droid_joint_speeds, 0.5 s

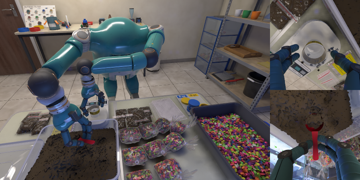R joints 92 52 -24 72 71 -101 -114, 667 -238 147, 13 25 -96, -80 60 5, 8, tips 0 -13 144, 12 13 147, -12 13 146. L joints 121 5 -73 69 -99 91 41, 431 -210 84, 1 -1 -100, 66 -75 1, 74, tips 0 46 145, 12 -46 147, -12 -45 147. Torso joints 269. Base. Camera 1019 -131 576, -80 19 -56, 24 97 -1

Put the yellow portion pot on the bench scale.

[0.00, 0.00, 0.00, 0.00, 0.00, 0.00, 0.00, 1.00, 0.000, 0.000, 0.000, 0.000, 0.000, 0.000, 0.000, 0.000, 0.000, 0.02, 0.01, 0.01, 0.01, 0.01, 0.02, 0.00, 0.38, 0.000, 0.000, 0.000, 0.000, 0.000, 0.000, 0.000, 0.000, 0.000, 0.000, 0.000, 0.000, 0.000]
